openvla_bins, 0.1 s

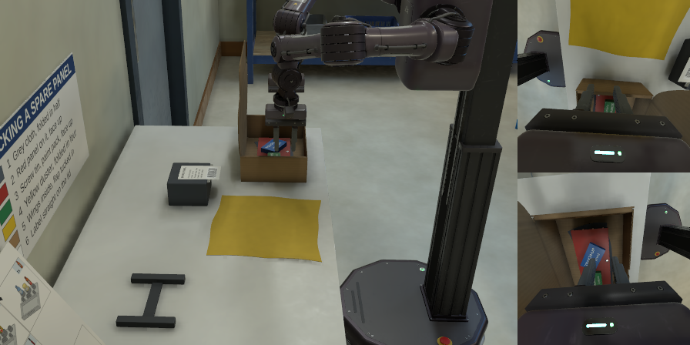R 86 -193 1903, 1 87 50, 100 0 -3, 29. L 74 -74 1694, 0 87 50, -100 -2 4, 36. Base. Camera 1714, 0 -87 -50

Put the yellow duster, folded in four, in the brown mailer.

128 128 128 128 128 128 75 128 128 128 128 128 128 74 128 128 128
